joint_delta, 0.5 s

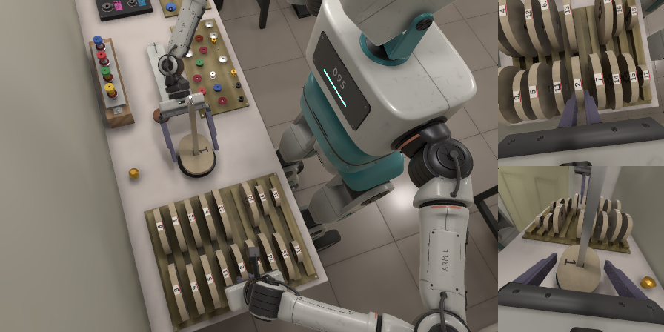R joints 73 56 -115 90 -17 38 -113, 433 -133 36, 5 85 -53, 100 -6 0, 117. L joints 84 61 -105 100 -83 62 121, 441 266 53, -1 -26 -96, -100 7 0, 15. Torso joints 365. Base. Camera 553 338 1057, -23 -33 -92, -92 39 8

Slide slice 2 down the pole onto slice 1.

R550558491537479533544506 L544519526527522559514495 B500500500
